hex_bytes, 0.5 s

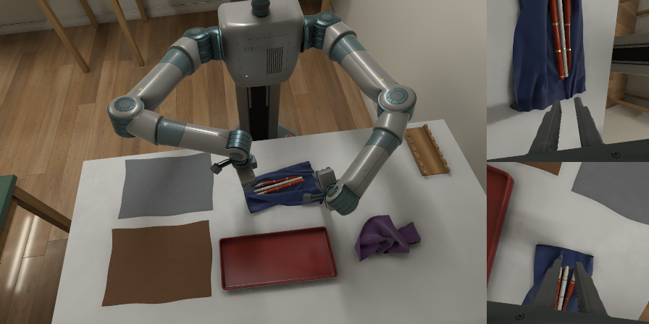R -45 982 486, 4 100 1, -31 1 95, 24. L 215 1002 511, -7 76 64, -28 -63 72, 24. Base. Camera 1934, -5 86 51, 100 6 0

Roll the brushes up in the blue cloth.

8C377B8197FA8387FECF88487576EFB7E8AE833D00800800800
